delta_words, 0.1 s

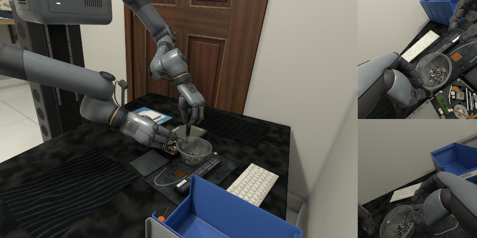R -8 326 562, 72 50 48, 55 -1 -83, 8, tips 17 29 123, 25 64 125, 6 44 75, -13 40 67. L 60 344 691, -1 100 2, -74 -2 67, 8, tips 17 -34 123, 25 -58 124, 6 -59 124, -14 -43 56. Base. Camera 960, 3 44 90, 100 -7 0

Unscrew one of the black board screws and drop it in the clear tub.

R right 0 open 1t501500500i500500500m500500499r500500500 L left 1 down 1 near 1 ccw 29 tipright 1 close 8t506463482i498520490m500518489r500500500 B500500500
